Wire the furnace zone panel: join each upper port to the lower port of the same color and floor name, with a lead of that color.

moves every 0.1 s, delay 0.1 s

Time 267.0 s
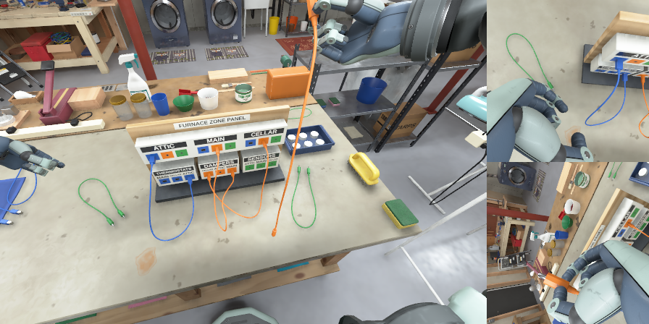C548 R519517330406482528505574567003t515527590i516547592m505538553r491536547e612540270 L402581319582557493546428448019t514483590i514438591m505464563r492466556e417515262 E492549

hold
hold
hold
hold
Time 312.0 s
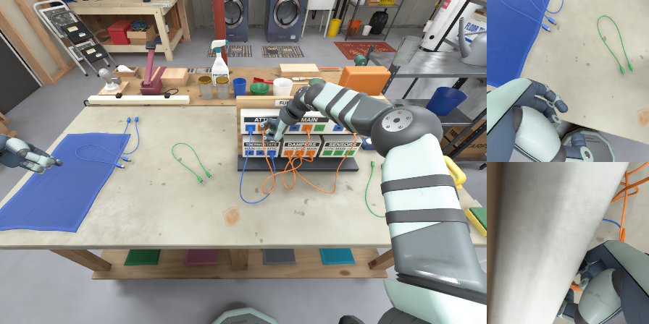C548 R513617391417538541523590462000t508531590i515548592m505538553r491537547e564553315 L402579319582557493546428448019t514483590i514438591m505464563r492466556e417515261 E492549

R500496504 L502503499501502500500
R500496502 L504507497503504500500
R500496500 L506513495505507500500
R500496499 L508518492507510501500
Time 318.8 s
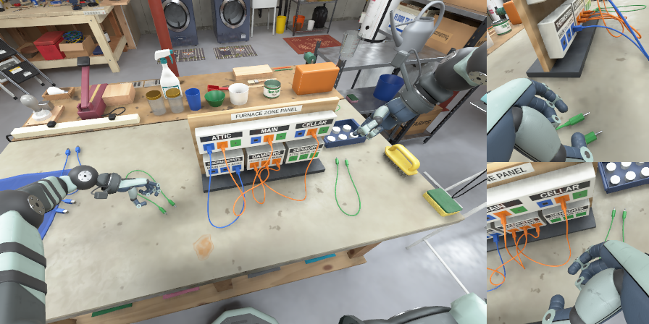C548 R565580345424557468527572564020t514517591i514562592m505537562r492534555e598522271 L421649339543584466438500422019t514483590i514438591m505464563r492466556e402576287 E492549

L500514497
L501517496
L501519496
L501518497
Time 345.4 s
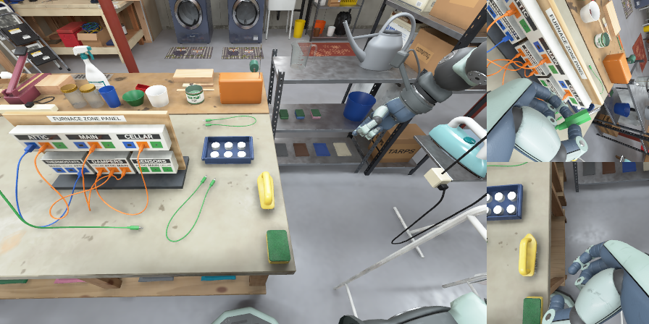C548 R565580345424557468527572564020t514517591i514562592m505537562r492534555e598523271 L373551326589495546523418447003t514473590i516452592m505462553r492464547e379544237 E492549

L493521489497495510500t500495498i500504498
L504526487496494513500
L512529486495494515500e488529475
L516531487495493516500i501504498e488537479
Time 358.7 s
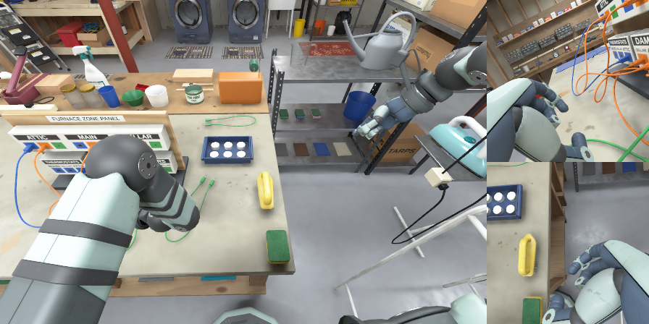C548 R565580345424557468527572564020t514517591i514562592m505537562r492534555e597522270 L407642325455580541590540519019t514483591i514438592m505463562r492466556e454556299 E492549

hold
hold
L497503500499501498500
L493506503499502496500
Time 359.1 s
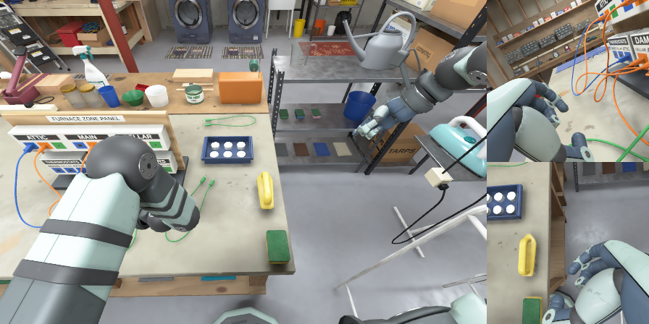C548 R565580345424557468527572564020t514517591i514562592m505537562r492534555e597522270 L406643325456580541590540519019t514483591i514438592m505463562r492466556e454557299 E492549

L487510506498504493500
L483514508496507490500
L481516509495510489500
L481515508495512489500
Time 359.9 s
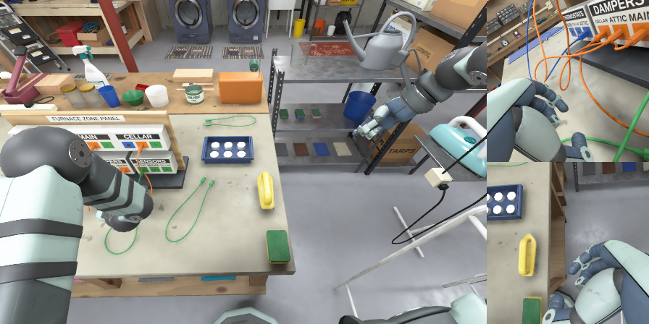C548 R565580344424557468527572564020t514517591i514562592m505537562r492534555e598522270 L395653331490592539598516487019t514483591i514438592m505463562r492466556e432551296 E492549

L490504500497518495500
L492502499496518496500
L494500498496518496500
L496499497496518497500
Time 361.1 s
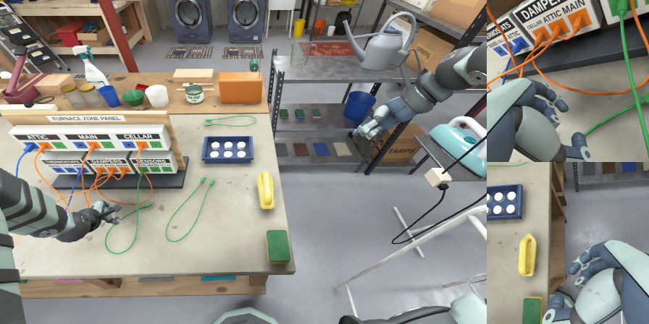C548 R565580345424557468527572564020t514517591i514562592m505537562r492534555e598522270 L390658330522596520568500427019t514483591i514438592m505463562r492466556e410546285 E492549

hold
hold
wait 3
L501499499
hold
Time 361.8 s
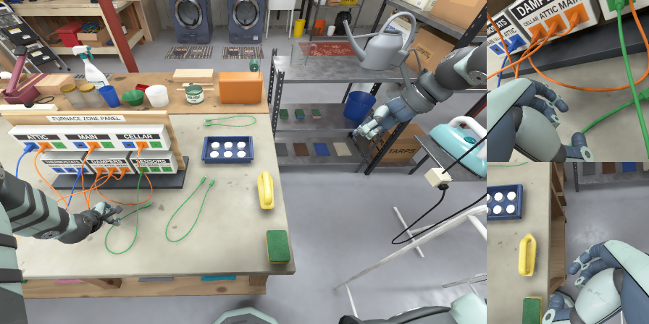C548 R565580345424557468527572564020t514517591i514562592m505537562r492534555e598522270 L390660330522596520568500427019t514483591i514438592m505463562r492466556e409548286 E492549

hold
hold
L500505500t500496500i500504500
L500510501t500497499i500503499
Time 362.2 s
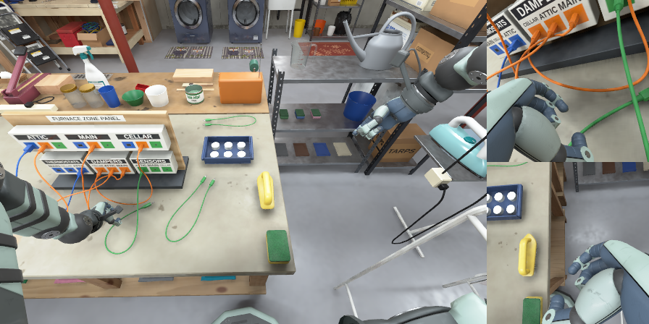C548 R565580345424557468527572564020t514517591i514562592m505537562r492534555e598522270 L391660330521596520568500427019t514483591i514438592m505463562r492466556e409548286 E492549

L500513502t500491498i501508497m500500498r500500498
L500512502501501500500t500499500i500502500m500500501r500500499
L500506500t500499500i500503500m500500501
Lt501492497i501509497m500500499r500500499
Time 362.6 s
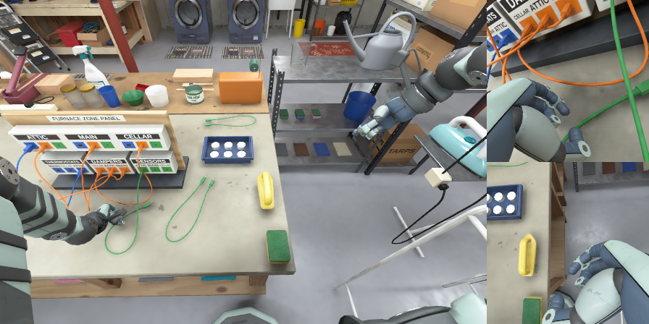C548 R565580345424557468527572564020t514517591i514562592m505537562r492534555e598522270 L391665331522596520568500426011t514477590i515444591m505463562r492466554e409553287 E492549

L500499499t500501501i500499501m500500501r500500501
Lm500500501
L500500499t500505502m500500501
L500502499
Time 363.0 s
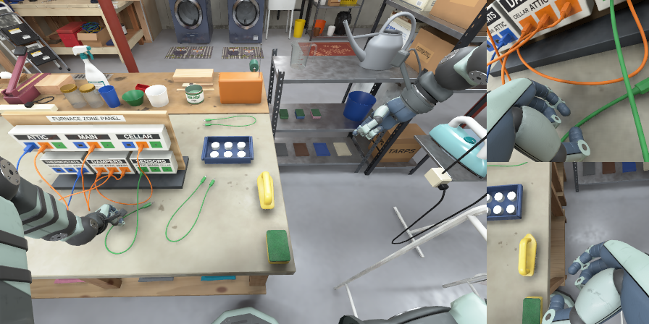C548 R565580345424557468527572564020t514517591i514562592m505537562r492534555e598522270 L391665331522595521568501426010t514477591i515444591m505463563r492466555e409553288 E492549

L500503499
L499504499
L499505499
L500505499499499499500
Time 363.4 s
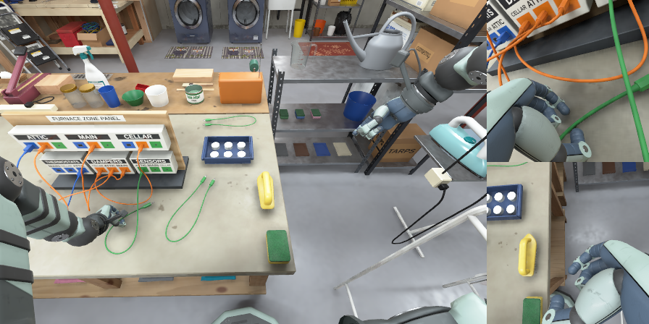C548 R565580345424557468527572564020t514517591i514562592m505537562r492534555e598522270 L391667331522595521568501426012t515478591i514443592m505463563r492466555e408555288 E492549

L500504499
L500499499500500500500
hold
hold
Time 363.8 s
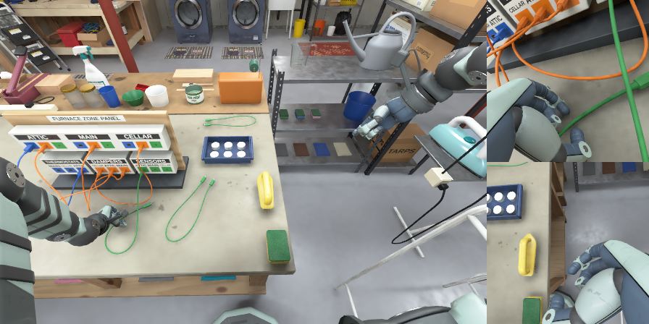C548 R565580345424557468527572564020t514517591i514562592m505537562r492534555e598522271 L391668332522595520568500427012t515478591i514443592m505463563r492466555e408556288 E492549

hold
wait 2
Lt500498500i500502500
Lt500495500i500505500
hold
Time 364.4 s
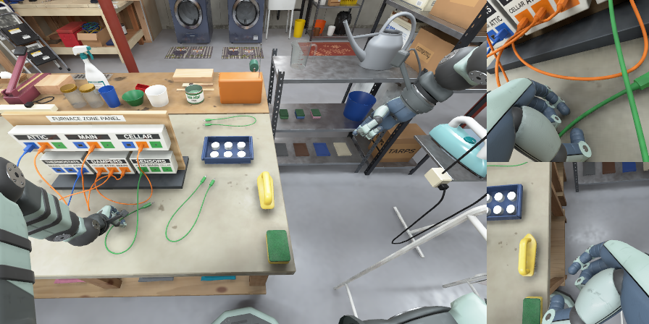C548 R565580345424557468527572564020t514517591i514562592m505537562r492534555e598522270 L391668331522595520568500427011t515477591i514444592m505463563r492466555e408556288 E492549

Li501505500
Lt500498500i501505500
Li501505500
Lt500498500i500505500
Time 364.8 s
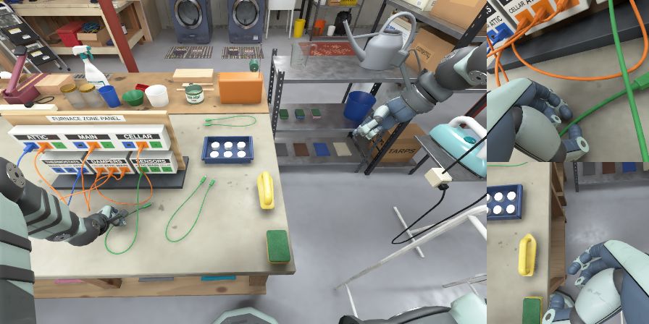C548 R565580345424557468527572564020t514517591i514562592m505537562r492534555e598522270 L391668331522595520568500427003t515473591i515450592m505463562r492466555e408556288 E492549

Lt500498500i500505500
Lt500496500i501505500
Lt500496499i501504499
L500500499t500496500i501504499
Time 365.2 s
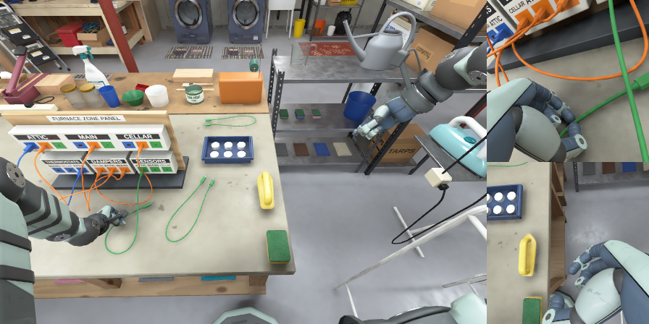C548 R565580345424557468527572564020t514517591i514562592m505537562r492534555e598522270 L391668331522595520568500427000t515470591i516456592m505464562r492466555e408556288 E492549

L500501499t500496499i501505498
Lt500495500i500505498
Lt500499499i500502498
Lt500496498i500505497m500500499r500500499
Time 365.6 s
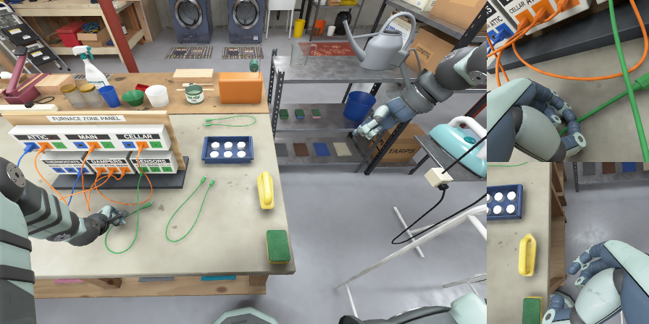C548 R565580345424557468527572564020t514517591i514562592m505537562r492534555e598522271 L391668332522595520568500427000t515469591i516457593m505464562r492466555e408556288 E492549

Lt501493496i502507495m500500497r500500497
Li502508495
Lm500500497
Lm500500497r500500498
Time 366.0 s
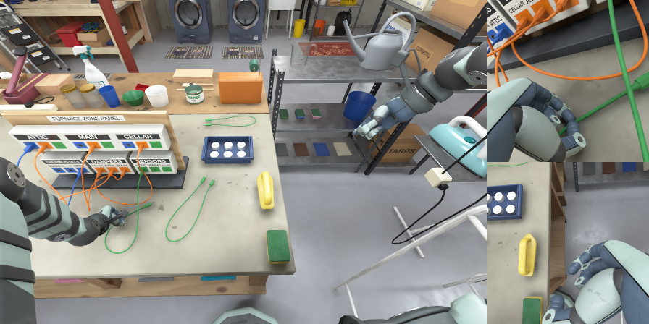C548 R565580345424557468527572564020t514517591i514562592m505537562r492534555e598522271 L391668332522595520568500427000t515469591i516457592m505463560r492466553e408556288 E492549

Lr500500498
Lm500500497r500500498
Lr500500498
Lm500500497r500500498
Lr500499498
Lm500500498r500499498
Lm500499498
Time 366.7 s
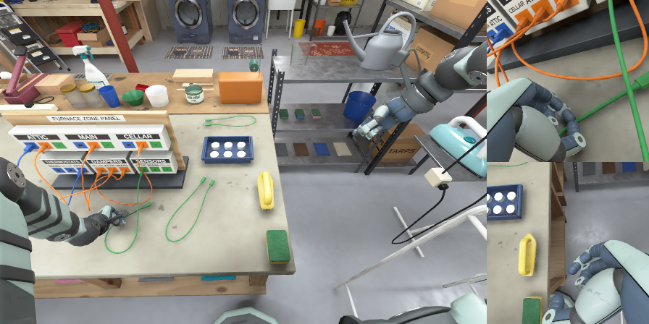C548 R565580345424557468527572564020t514517591i514562592m505537562r492534555e598522271 L391668332522595520568500427000t515469591i516457592m506463554r492466549e408556288 E492549

Lr500499499
L500499499
L500496499r500499499
L499493499i501506496
L499491498t500496498i501505497
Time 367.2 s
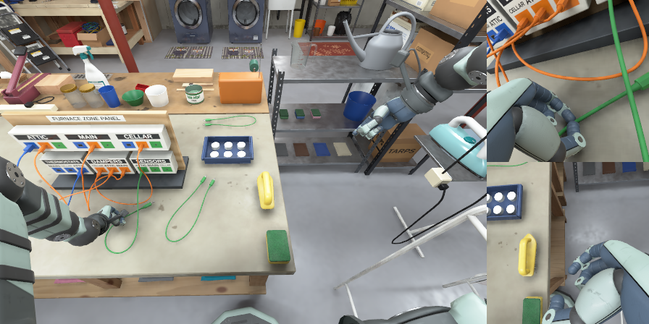C548 R565580345424557468527572564020t514517591i514562592m505537562r492534555e598522270 L391667331522595520568500427000t515469591i516457592m506462552r492464547e408555288 E492549

L499490498i501504497m500500502r500500501
L495488495r500501502
L489487490m500501503
L486486487r500501502
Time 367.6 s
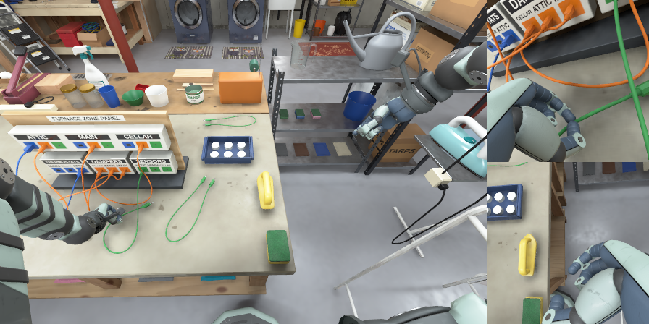C548 R565580345424557468527572564020t514517591i514562592m505537562r492534555e598522270 L390663331522595520568500427000t515469591i516457592m506462554r492464548e408551286 E492549

L486487488
L491491492
hold
hold
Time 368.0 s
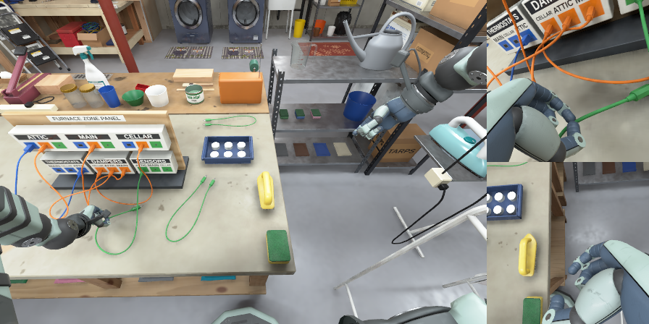C548 R565580345424557468527572564020t514517591i514562592m505537562r492534555e598522271 L385658326522595520568500427000t515469591i516457592m506463556r492465549e405547283 E492549

hold
hold
hold
L496500495
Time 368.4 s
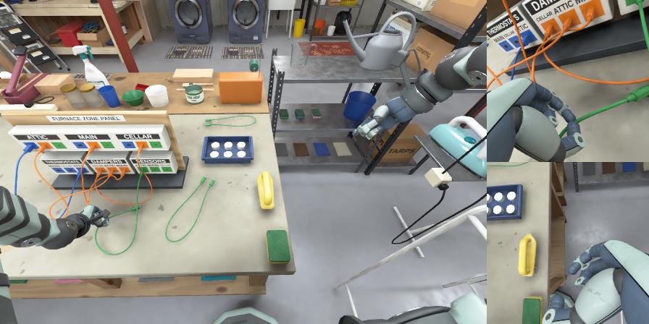C548 R565580345424557468527572564020t514517591i514562592m505537562r492534555e598522270 L385658326522595520568500427000t515469591i516457592m506463556r492465550e405547282 E492549

L491500491
L486501487
L482501484
L481501482
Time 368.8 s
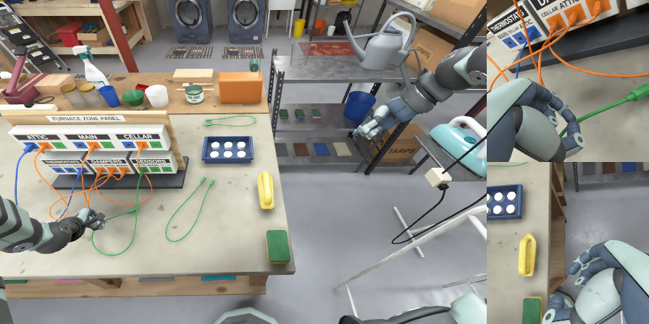C548 R565580345424557468527572564020t514517591i514562592m505537562r492534555e598522270 L381658323522595520568500427000t515469591i516457592m506463556r492465550e402547281 E492549

L481501483
L481501483
L481501482
L482501483
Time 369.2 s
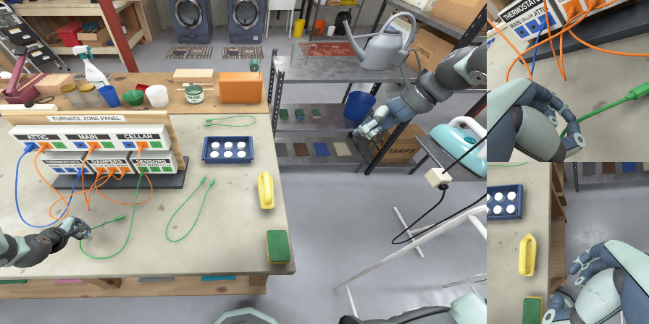C548 R565580345424557468527572564020t514517591i514562592m505537562r492534555e598522271 L373659316522595520568500426000t515469591i516457592m506463556r492465550e397549276 E492549

L482502483
L485504485
L488507489
L493510493
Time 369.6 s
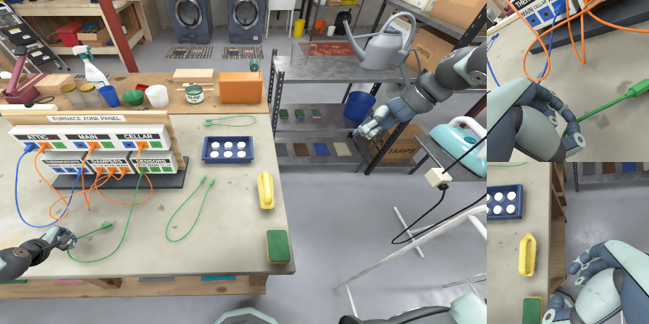C548 R565580345424557468527572564020t514517591i514562592m505537562r492534555e598522271 L365661309522595520568500426000t515469591i516457592m506463556r492465550e392552272 E492549

L496512495
L498510496
L499507497i501504498
Lt500501499i500499499m500500502r500500502
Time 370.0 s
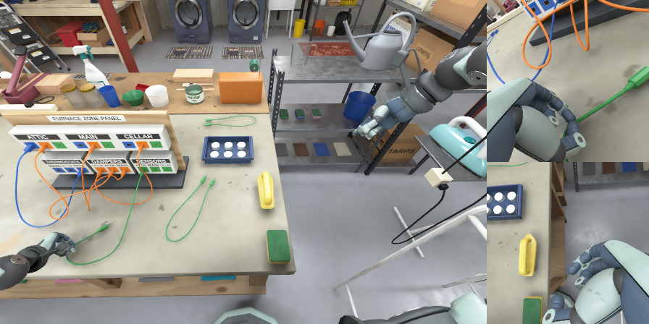C548 R565580345424557468527572564020t514517591i514562592m505537562r492534555e598522271 L363665306522595520568500426000t515469591i516457592m506463556r492465550e389557271 E492549

Lt499508500i498489500m500500505r500501504
L500499499t499513501i497482500m500500505r500501505
Lt499512501i498484500m500500505
Lr500500502
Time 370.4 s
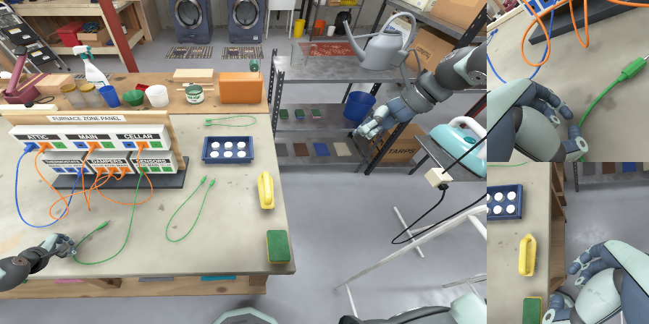C548 R565580345424557468527572564020t514517591i514562592m505537562r492534555e598522271 L363666306522595520568500426007t514476591i515447592m506464560r492466553e389557271 E492549

Lt500503499r500500501
hold
hold
hold
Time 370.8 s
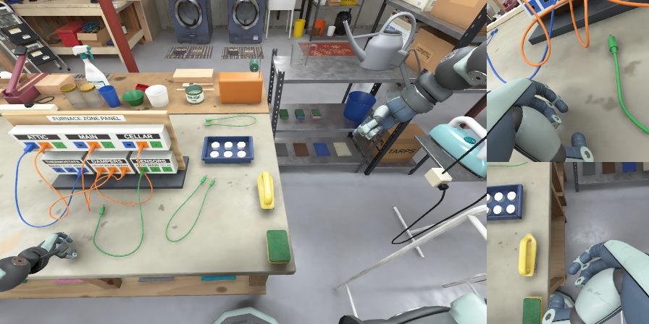C548 R565580345424557468527572564020t514517591i514562592m505537562r492534555e598522271 L363666306522595520568500426019t514483590i514438592m506464563r492466555e389557271 E492549

L501498499
L501494499
L501489499
L502486500
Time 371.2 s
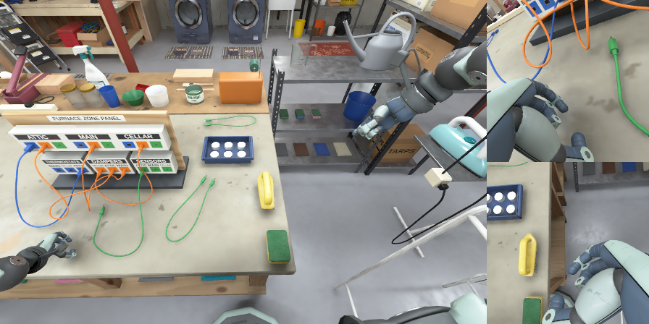C548 R565580345424557468527572564020t514517591i514562592m505537562r492534555e598522271 L363665306522595520568500426019t514483590i514438592m506464563r492466555e389556271 E492549

L503485501
L507484503
L511482505
L513482506
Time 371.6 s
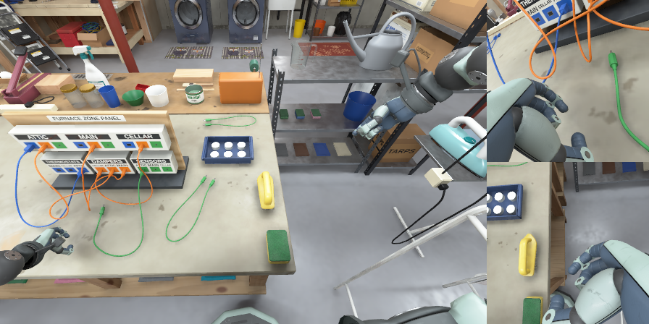C548 R565580345424557468527572564020t514517591i514562592m505537562r492534555e598522271 L365658308522595520568500426019t514483590i514438592m506464563r492466555e391550271 E492549

L512483506
L507489503
hold
L500500499
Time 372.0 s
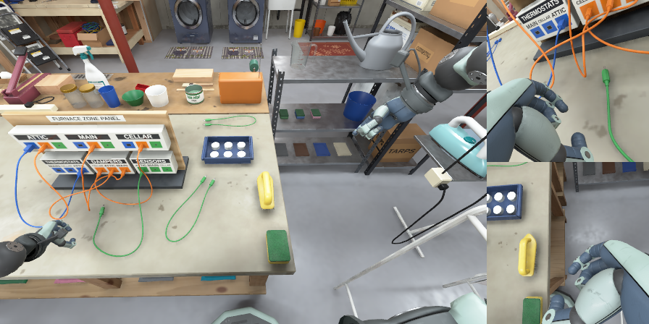C548 R565580345424557468527572564020t514517591i514562592m505537562r492534555e598522271 L369652310522595520568500426019t514483590i514438592m506464563r492466555e395544272 E492549

hold
hold
hold
hold
L501499500
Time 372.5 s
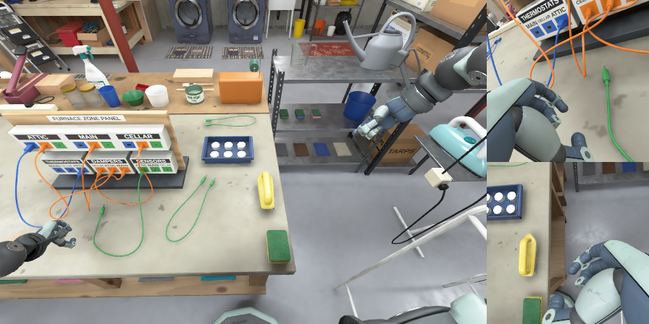C548 R565580345424557468527572564020t514517591i514562592m505537562r492534555e598522271 L369653310522595520568500426019t514483590i514438592m506464563r492466555e396544272 E492549

hold
hold
hold
L503501502500497500500
L507502505500495499500
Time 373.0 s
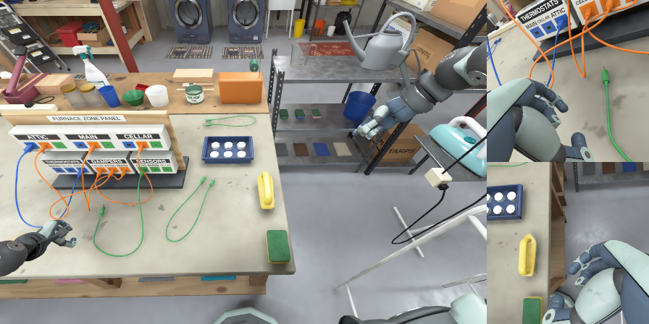C548 R565580345424557468527572564020t514517591i514562592m505537562r492534555e598522271 L369653310522595520568500426019t514483590i514438592m506464563r492466555e396544272 E492549

L513503511500492498500
L517504516500489497500
L519505520501486497500
L520506522502484497500
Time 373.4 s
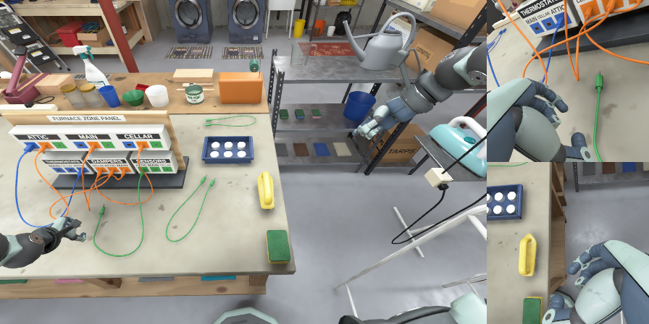C548 R565580345424557468527572564020t514517591i514562592m505537562r492534555e598522271 L374654316523595523576497435019t514483590i514438592m506464563r492466555e400543276 E492549

L517506521503483497500
L514505519503483498500
L510501517504483499500
L506499515505483499500
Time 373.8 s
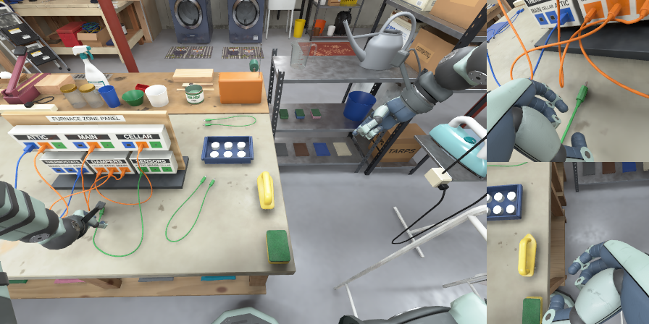C548 R565580345424557468527572564020t514517591i514562592m505537562r492534555e598522270 L381657326520593531590496456019t514483590i514438592m506464563r492466555e407545283 E492549

L503496513505483500500
L500494511505483500500
L496494508506483501500
L492494505506483501500
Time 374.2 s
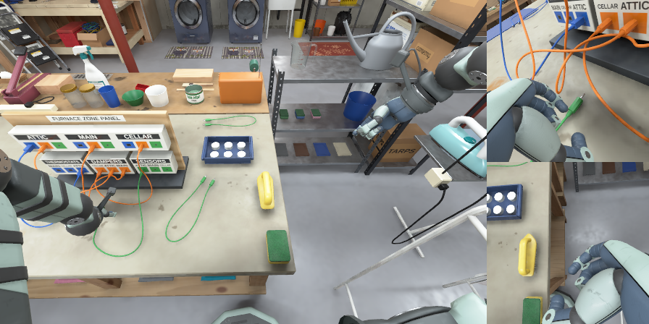C548 R565580345424557468527572564020t514517591i514562592m505537562r492534555e598522270 L383655332511590542598497481019t514483590i514438592m506464563r492466555e413546287 E492549

L489495502505483501500
L487498500505483501500
L487504499505485501500
L489509498504488501500
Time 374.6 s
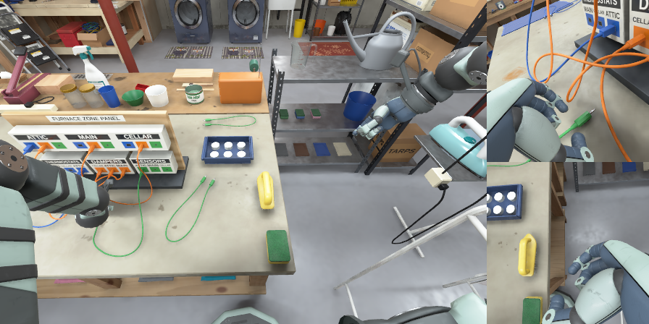C548 R565580345424557468527572564020t514517591i514562592m505537562r492534555e598522270 L378654334497586550600499507019t514483590i514438592m506464563r492466555e415549289 E492549

L491512498503492501500
L495514499502495501500
L497512498
L499509498
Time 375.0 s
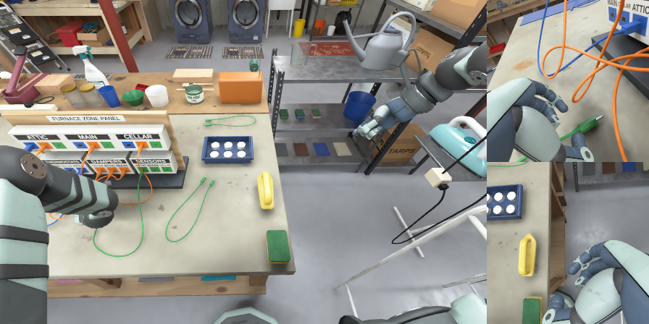C548 R565580345424557468527572564020t514517591i514562592m505537562r492534555e598522270 L374659334489584553598500520019t514483590i514438592m506464563r492466555e415557292 E492549

L500504499
hold
hold
hold
L499500499t500498500i500501500
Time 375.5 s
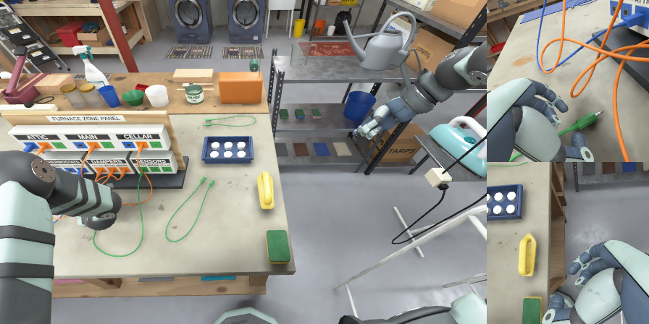C548 R565580344424557468527572564020t514517591i514562592m505537562r492534555e598522270 L374661334489584553598500521019t514483590i514438592m506464563r492466555e415559292 E492549

L499501500t500497500i500503499m500500499
L498502500t500499500i500501500
L497502501t500499500i500502500
L496502501500499500500t500496499i501505499m500500498r500500499
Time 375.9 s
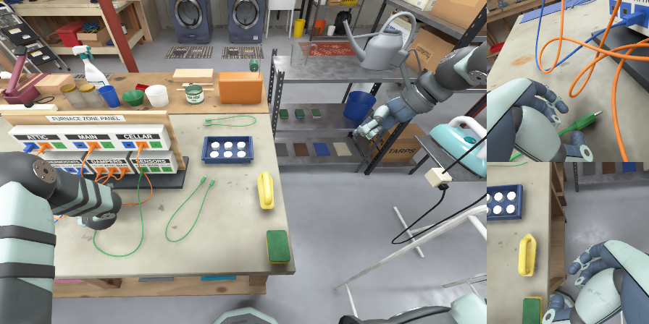C548 R565580345424557468527572564020t514517591i514562592m505537562r492534555e598522270 L373662334489584553598500520016t514481590i514440591m506463562r492466555e415560293 E492549

L496503501t500500501i500501500m500500501r500500501
L497503501r500500501
L497503501t500501501
L497503501
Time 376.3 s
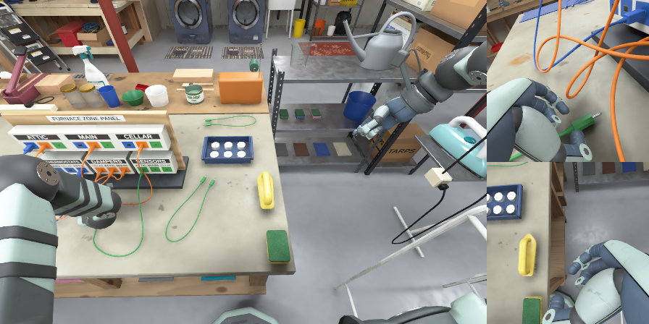C548 R565580345424557468527572564020t514517591i514562592m505537562r492534555e598522270 L372663335488584553598500521015t514480591i514442591m506464563r492466556e415561293 E492549

L497503500
L497503500
L498503500
L499504499
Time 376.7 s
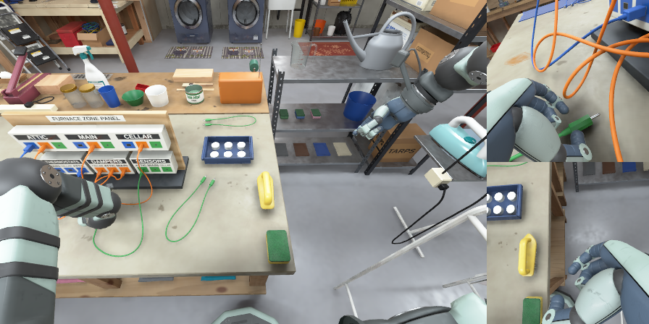C548 R565580344424557468527572564020t514517591i514562592m505537562r492534555e598522270 L370665336488584553598500521015t514480591i514441591m506464563r492466556e414563293 E492549

L500505499
L500505499
L500504499
L500503499500500499500
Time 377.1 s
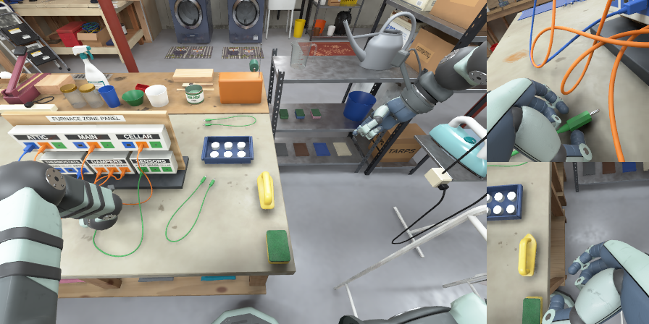C548 R565580344424557468527572564020t514517591i514562592m505537562r492534555e598522270 L370667336488584553598500521015t514480591i514441591m506464563r492466556e414565293 E492549

L500503499
hold
Lt500501500
Lt500498500i500501500
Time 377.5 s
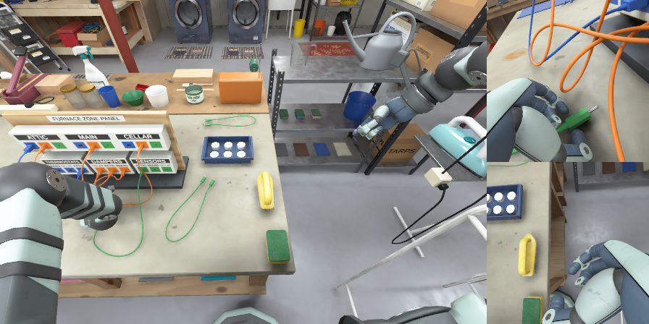C548 R565580345424557468527572564020t514517591i514562592m505537562r492534555e598522271 L370668336489584553598500521014t514480591i514441591m506464563r492466556e414566293 E492549

Lt500495500i500505500
hold
Li501505500
Li501505500
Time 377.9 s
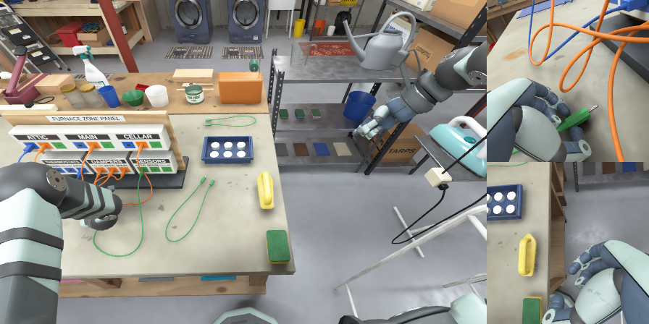C548 R565580345424557468527572564020t514517591i514562592m505537562r492534555e598522270 L370668336489584553598500521009t515476590i515445591m506464563r492466556e414566293 E492549

hold
Lt499498500i500504500
Lt499497500i500504500
Li500504500
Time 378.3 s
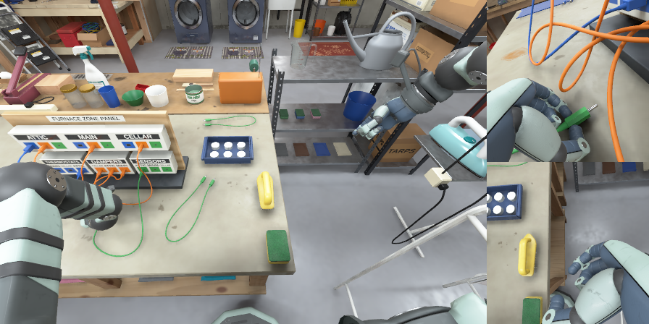C548 R565580345424557468527572564020t514517591i514562592m505537562r492534555e598522270 L370668336489584553598499521005t515474590i515450591m506464563r492466556e414566293 E492549

Lt499500499i500501499r500500499
Lt500495498i501505498m500500498r500500498
Lt501491496i502509495m500500497r500500497
Lt501490496i502509495
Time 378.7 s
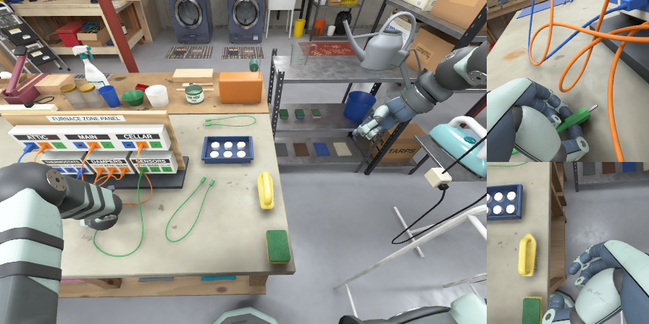C548 R565580345424557468527572564020t514517591i514562592m505537562r492534555e598522270 L370668336489584553598500521003t515473590i515452591m506463562r492466555e414566293 E492549

Lm500500497r500500498
Li501508496m500500497r500500498
Lt500495498i500505498r500500498
Lt500494498i500506497m500500497r500500498
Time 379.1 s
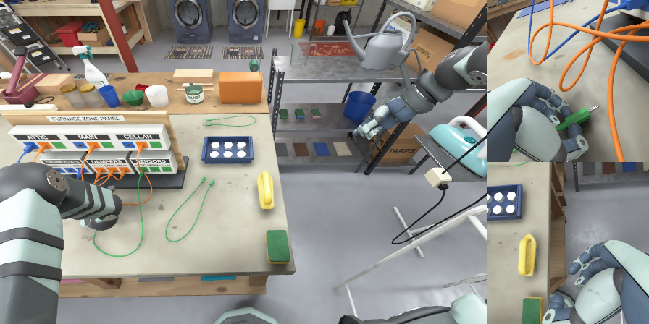C548 R565580345424557468527572564020t514517591i514562592m505537562r492534555e598522270 L370668336489584553598500521002t515473590i516453591m506463558r492466552e414566293 E492549

Lt500492497i501507496r500500498
Li501508496m500500497r500500498
Lt501490496i502509495r500499498
Lm500500498r500499498
L500498499m500499498
